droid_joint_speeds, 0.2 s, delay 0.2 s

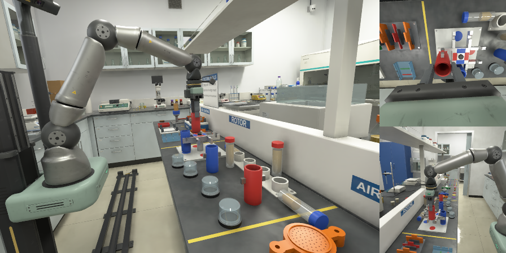R joints -8 22 4 89 -1 69 9, 560 97 166, 0 1 -100, 5 -100 -1, 42. Torso joints 446. Camera 342 -735 283, 22 96 -20, 97 -23 -5

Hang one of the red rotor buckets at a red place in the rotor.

[0.00, 0.11, -0.01, 0.17, -0.01, -0.28, 0.00, 0.65, 0.000]
